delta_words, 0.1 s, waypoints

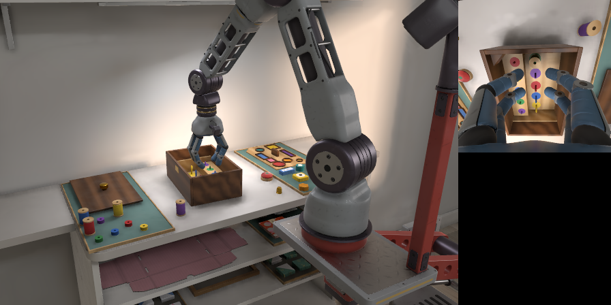R -64 483 1215, 1 100 1, -91 2 -41, 34, tips 18 -25 147, 18 26 147, -18 25 146, -18 -25 146. Base. Camera 601, 0 35 94, 100 0 0

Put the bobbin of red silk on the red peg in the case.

R left 5 up 5 near 5 tipaway 0 close 8t500505499i500495499m500496500r500503500 B500500500
